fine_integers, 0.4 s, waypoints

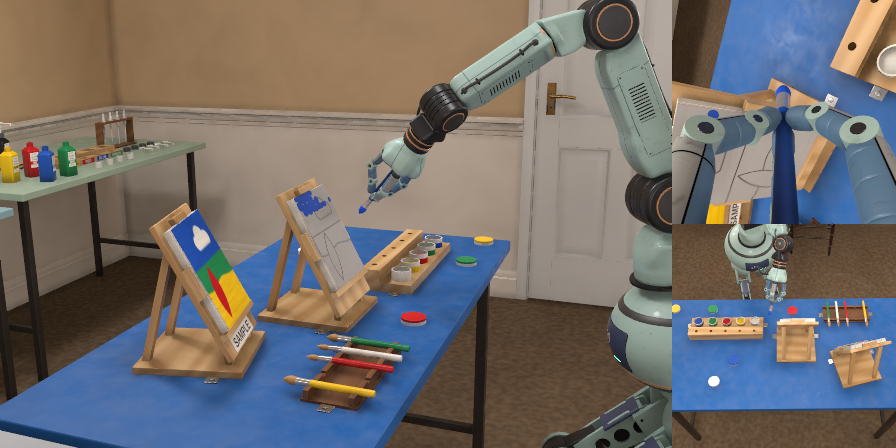R 546 -24 244, 55 -36 -76, -68 33 -65, 6, tips 0 -11 145, 10 5 145, -9 5 145. Base. Camera 427 1634 608, 12 -96 -25, -99 -12 -1
54615,-2364,24409,-13935,22988,-9043,560,0,-1097,14498,974,464,14467,-945,488,14474,0,0,0

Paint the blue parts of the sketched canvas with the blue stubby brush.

58392,6863,26682,-14547,20858,-9365,1117,100,804,13299,-1429,-996,12533,1282,-867,12775,19,7,4
